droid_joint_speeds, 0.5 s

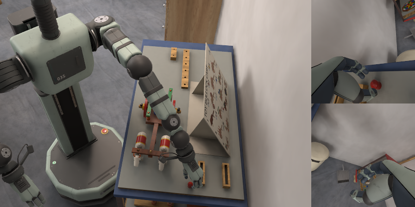R joints 139 79 46 124 55 16 -56, 469 -334 184, 8 0 -100, 99 9 8, 24, tips 13 21 105, 20 57 105, 6 58 105, -8 34 55. L joints 102 -8 -5 51 -1 -14 10, 707 149 59, -1 0 -100, -100 0 1, 33, tips 12 -17 104, 20 -62 105, 5 -62 105, -8 -34 55. Torso joints 736. Base. Camera 996 -286 1171, -47 41 -78, 63 77 2

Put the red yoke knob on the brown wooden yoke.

[0.00, 0.00, 0.00, 0.00, 0.00, 0.00, 0.00, 0.70, 0.000, 0.000, 0.000, 0.000, 0.000, 0.000, 0.000, 0.000, 0.000, 0.000, 0.000, 0.000, -0.19, 0.03, -0.01, -0.16, -0.01, 0.04, -0.02, 0.60, 0.000, 0.000, 0.000, 0.000, 0.000, 0.000, 0.000, 0.000, 0.000, 0.000, 0.000, 0.000, 0.000, 0.000, 0.000, 0.000]
